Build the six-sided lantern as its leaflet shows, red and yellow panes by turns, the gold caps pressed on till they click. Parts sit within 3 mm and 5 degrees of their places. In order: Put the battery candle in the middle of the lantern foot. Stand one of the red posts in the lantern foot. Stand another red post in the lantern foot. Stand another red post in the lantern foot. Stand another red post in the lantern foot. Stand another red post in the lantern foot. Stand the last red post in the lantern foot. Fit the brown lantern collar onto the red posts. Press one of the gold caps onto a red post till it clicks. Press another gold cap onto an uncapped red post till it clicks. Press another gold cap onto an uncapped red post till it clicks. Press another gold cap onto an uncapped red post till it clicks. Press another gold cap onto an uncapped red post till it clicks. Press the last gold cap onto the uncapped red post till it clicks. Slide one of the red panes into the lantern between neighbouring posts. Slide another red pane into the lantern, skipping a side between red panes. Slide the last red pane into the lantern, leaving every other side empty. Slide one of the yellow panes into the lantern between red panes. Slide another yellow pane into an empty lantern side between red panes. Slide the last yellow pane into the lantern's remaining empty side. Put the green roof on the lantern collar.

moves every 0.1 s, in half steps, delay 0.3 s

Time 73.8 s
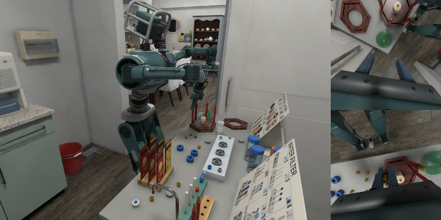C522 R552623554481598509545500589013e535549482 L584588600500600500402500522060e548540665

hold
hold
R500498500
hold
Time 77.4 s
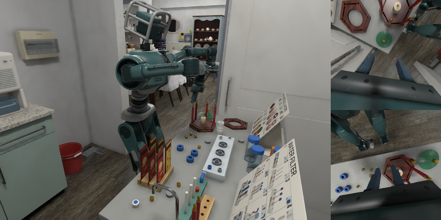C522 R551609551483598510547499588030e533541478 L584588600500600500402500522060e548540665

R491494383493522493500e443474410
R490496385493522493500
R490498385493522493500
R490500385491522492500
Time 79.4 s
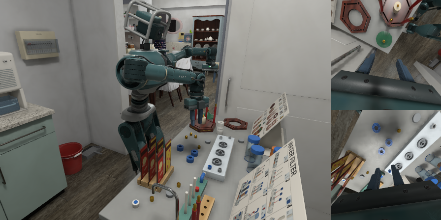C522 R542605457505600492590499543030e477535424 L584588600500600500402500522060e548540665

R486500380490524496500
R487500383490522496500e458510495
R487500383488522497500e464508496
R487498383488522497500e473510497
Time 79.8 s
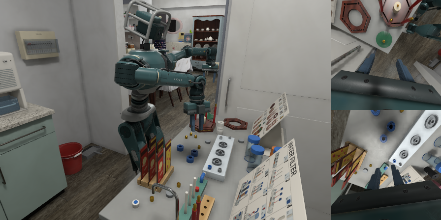C522 R540605439505599486595499532030e469538422 L584588600500600500402500522060e548540665

R487498383488524500500e482508498
R487500383488524500500e491504499
R487498383488522500500e500500500
R485500382488522500500
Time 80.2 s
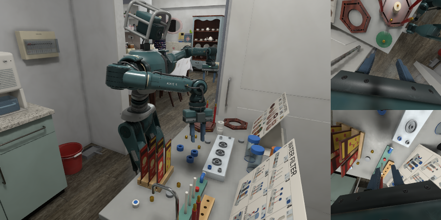C522 R537605414504598478599499516030e461541421 L584588600500600500402500522060e548540665

R487500383487522499500
R487500383487522499500
R488500384488522500500
R487504385490522501500
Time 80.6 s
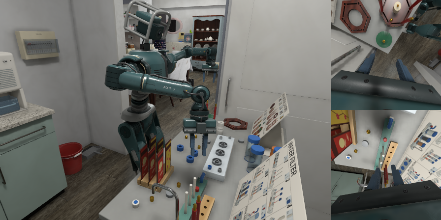C522 R534605390500596471600500499030e461541421 L584588600500600500402500522060e548540665

R487506393489520502500
R491510414490516501500
R495516437493514500500
R498524466494508501500
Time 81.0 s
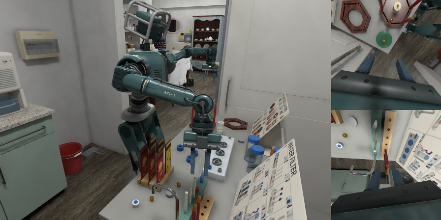C522 R530606366494593464599500483030e467543421 L584588600500600500402500522060e548540665

R501528487
R503524499498500499500
R502514501
R502506501
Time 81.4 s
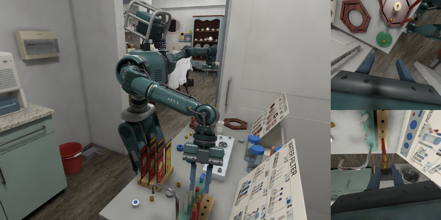C522 R529609355490592461597500475030e476546422 L584588600500600500402500522060e548540665

hold
hold
hold
hold
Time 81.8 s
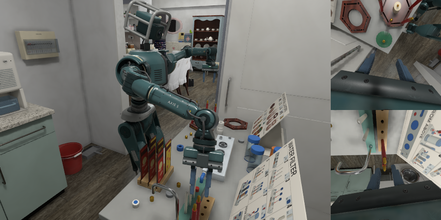C522 R529612355490591461597499475030e476548422 L584588600500600500402500522060e548540665

R502522501
R502544501
R502562501
R502564501
R499550502
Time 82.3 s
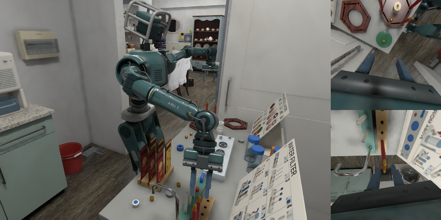C522 R529615355490591461597499475030e477548422 L584588600500600500402500522060e548540665

R497530501
R500512500
hold
hold
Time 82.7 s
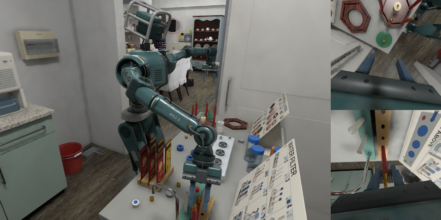C522 R529626355490591461597499475030e479554422 L584588600500600500402500522060e548540665

R500500500500500500470
hold
hold
hold
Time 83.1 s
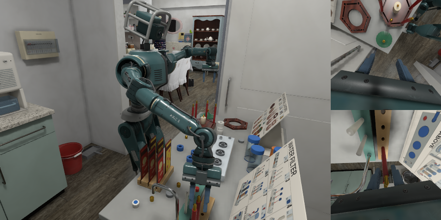C522 R529627355490591461597499475030e480555422 L584588600500600500402500522060e548540665

hold
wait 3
R500480500
R502458501500498500500
R506448513500494500500
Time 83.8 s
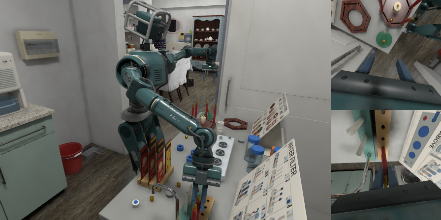C522 R529627355490591461597499475013e480555422 L584588600500600500402500522060e548540665

R512452529500490500500e474464496
R527460555500486500500
R540468579500482500500
R549478599500478500500
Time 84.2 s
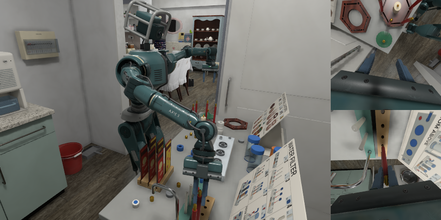C522 R530620356491591460597499477013e477551422 L584588600500600500402500522060e548540665

R550486605500476500500
R551492606502476501500e503488502
R551496606502476501500e518484505
R553500607502476501500
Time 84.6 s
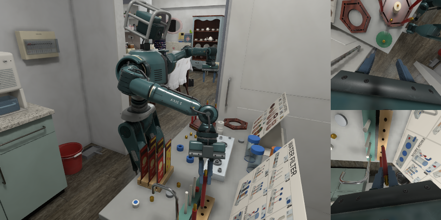C522 R537613371496591459599499489013e472546421 L584588600500600500402500522060e548540665

R550500607500478500500
R550500607500476500500
R549500606500476500500e537486512
R548500611503476499500
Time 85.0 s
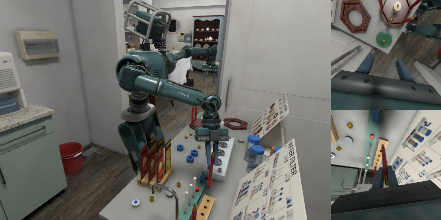C522 R548612392503591459600500507013e474543422 L584588600500600500402500522060e548540665

R546500611503476499500
R541500611502476501500
R539500610500478500500e552488523
R537500613500476500500e556484528
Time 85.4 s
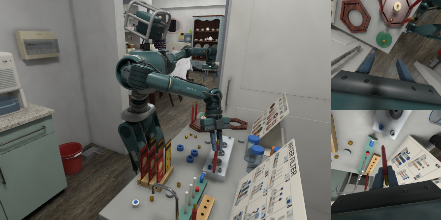C522 R558612415510591460597499523013e482541424 L584588600500600500402500522060e548540665

R536498615500476500500
R533498616500476500500
R530500614500478500500
R527500614502476501500e557494541
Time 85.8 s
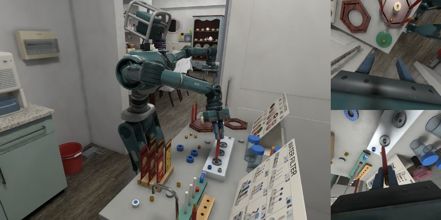C522 R567612438517591462592500539013e493539429 L584588600500600500402500522060e548540665

R526500616503476499500e557494545
R523498616501476498500e556494550
R521500617500476500500e556498554
R518498618500476500500e555502559
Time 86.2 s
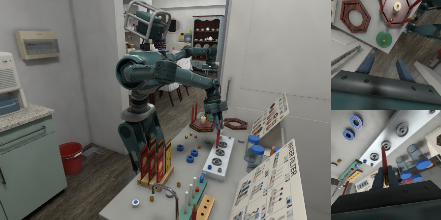C522 R573612462522591465584500554013e505539437 L584588600500600500402500522060e548540665

R515500618500476500500e554502565
R516500617500476500500e550502567
R516500617500476500500e548506573
R515500618502476501500e543506574
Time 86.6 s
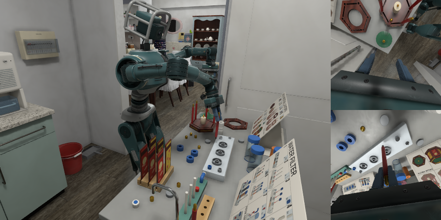C522 R578612486528591470573500568013e517538448 L584588600500600500402500522060e548540665

R515502618503476499500e539508577
R515504616501478498500e535512579
R513508610501478498500e531514581
R510512589500482500500
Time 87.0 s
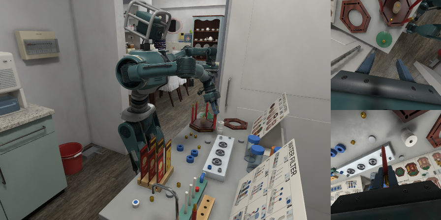C522 R581612511532591475561500579013e527539463 L584588600500600500402500522060e548540665

R508516566500486500500
R505524536500490500500
R503528514
R502522501
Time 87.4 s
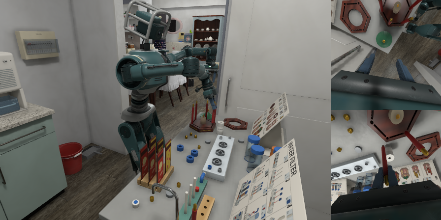C522 R584613533536591480548500588013e534541479 L584588600500600500402500522060e548540665

R498514499
R498506499
hold
hold
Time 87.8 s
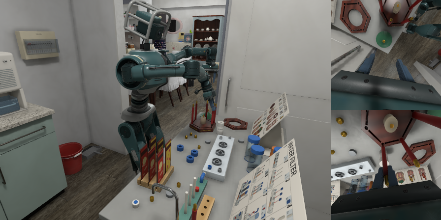C522 R585618538537591482544500590013e535545483 L584588600500600500402500522060e548540665

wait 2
R500504500501500498500
R500510500
R500518500
R499524502
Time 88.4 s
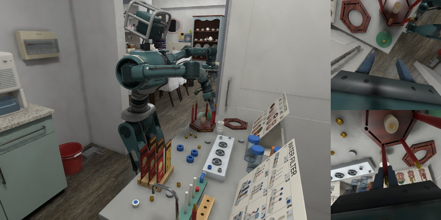C522 R584619538537591482544500590013e535546483 L584588600500600500402500522060e548540665

R499526502
R499530502
R500532500
hold
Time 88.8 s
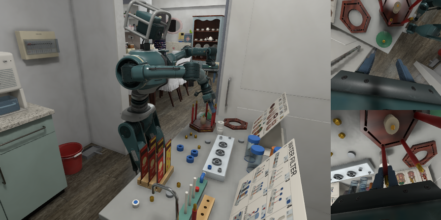C522 R585621538538591482545499590013e535547483 L584588600500600500402500522060e548540665

hold
hold
R498506499e500496500
R500494500e498486496
